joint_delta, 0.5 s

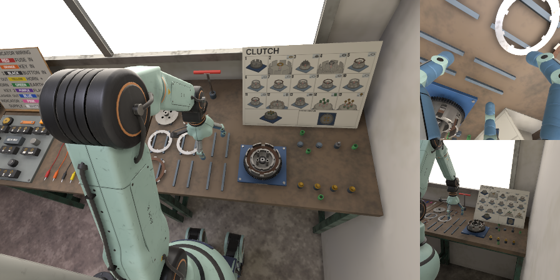R joints 1 18 120 0 33 0, 393 -7 76, 0 0 -100, 100 -3 0, 113, tips 0 -65 146, 56 32 147, -56 32 146. Torso joints 236. Base. Camera 21 -212 810, 45 23 -87, 15 -97 -18

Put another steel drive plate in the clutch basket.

R391566449466487642499t500500501i500500500m500500500 B500500500
